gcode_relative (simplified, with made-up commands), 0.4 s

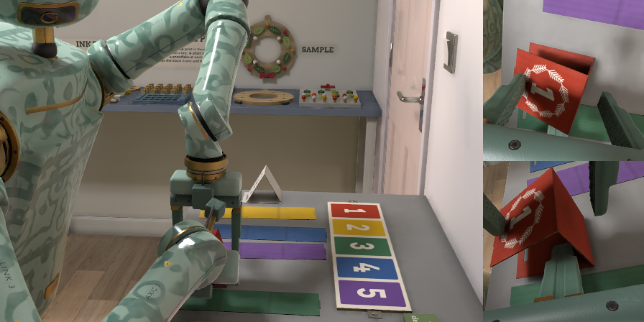R 431 9 709, -2 83 -56, 100 2 0, 0. L 425 36 754, 0 0 -100, 100 -1 0, 83. Base. Camera 583 -962 1200, -10 95 -29, 99 10 0

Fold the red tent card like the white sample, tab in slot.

T1 G91 G1 X0.0 Y0.0 Z0.0 A0.0 B0.0 C0.0 S0.1
T2 G91 G1 X0.4 Y0.0 Z-14.1 A0.0 B0.0 C0.0 S46.5
